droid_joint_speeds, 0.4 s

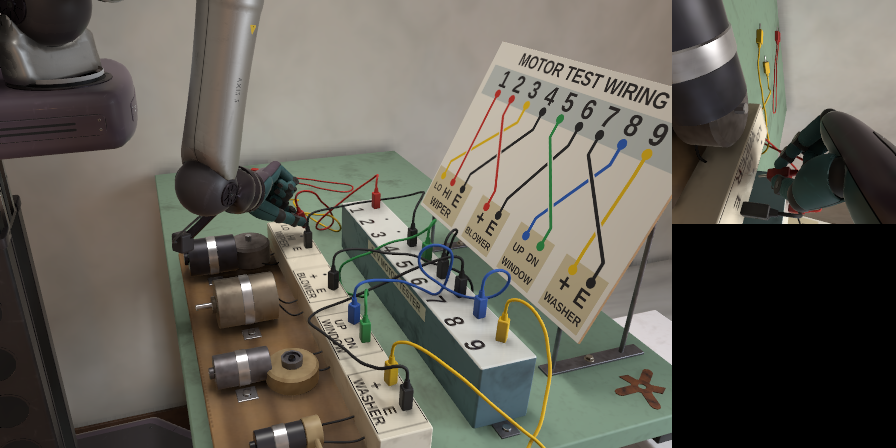R joints 43 66 -10 121 -91 -74 -64, 377 -91 86, 77 8 -64, 3 99 16, 0, tips 12 38 124, 16 58 126, 7 45 63, -10 43 56, -22 41 51. Torso joints 800. Base. Camera 148 -930 489, 30 85 -43, 94 -33 0

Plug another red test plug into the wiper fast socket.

[0.00, -0.04, -0.01, 0.02, -0.01, 0.00, 0.02, 1.00, -0.004, -0.033, 0.015, -0.006, 0.030, 0.015, 0.000, 0.000, 0.000, 0.000, 0.000, 0.000, 0.000, 0.000, 0.000, 0.000, 0.000, 0.000, 0.000]
